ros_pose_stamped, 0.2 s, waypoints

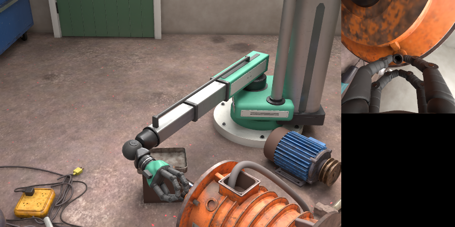R 386 921 290, -71 67 -22, -41 -13 90, 17, tips 19 -16 146, 18 17 145, -18 6 143, -18 -4 143. Camera 349 1907 1184, 6 -86 -51, -100 -6 -1
pose: {position: {x: 0.3863, y: 0.9208, z: 0.2897}, orientation: {x: 0.441, y: -0.644, z: -0.611, w: 0.133}}
gripper: {position: 0.0171}
thumb: {thumb_x: 0.0192, thumb_y: -0.0162, thumb_z: 0.1458}
index: {index_x: 0.0184, index_y: 0.0169, index_z: 0.1452}
middle: {middle_x: -0.0184, middle_y: 0.0057, middle_z: 0.1430}
ring: {ring_x: -0.0184, ring_y: -0.0042, ring_z: 0.1429}

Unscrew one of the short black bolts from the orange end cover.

pose: {position: {x: 0.3825, y: 0.9176, z: 0.2955}, orientation: {x: 0.576, y: -0.511, z: -0.638, w: -0.019}}
gripper: {position: 0.0028}
thumb: {thumb_x: 0.0185, thumb_y: 0.0068, thumb_z: 0.1345}
index: {index_x: 0.0184, index_y: -0.0143, index_z: 0.1291}
middle: {middle_x: -0.0184, middle_y: -0.0176, middle_z: 0.1287}
ring: {ring_x: -0.0184, ring_y: 0.0189, ring_z: 0.1285}
